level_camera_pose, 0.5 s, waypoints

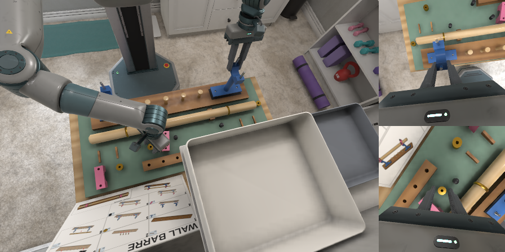R -81 738 140, -12 98 -12, -70 0 71, 43. L 252 581 451, 7 97 -25, -97 0 -26, 32. Base. Camera 772, 11 95 30, 99 -11 0
R480684285488598488430500571043 L563645363507597475403500474032 B500500500

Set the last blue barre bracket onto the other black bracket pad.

R480684285488598488429500570043 L563649363507597475403500474000
